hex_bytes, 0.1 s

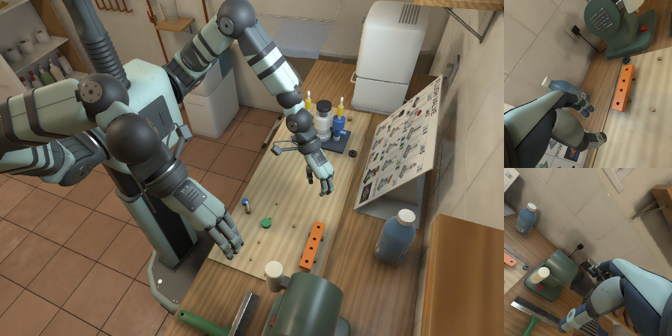R -108 466 278, 0 100 0, 82 0 -57, 81, tips 13 -10 103, 18 89 104, 3 90 105, -11 90 102. L 119 736 565, 0 100 0, -59 0 81, 39, tips 12 -14 104, 20 -65 105, 6 -65 105, -9 -33 55. Base. Camera 883, -7 75 66, 100 9 0

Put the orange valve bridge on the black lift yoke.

7F97FD8008008008000008008008008008008008008008008008008008B477D8507F780B7374C78008138008007EB8008007EC800800800800800800800
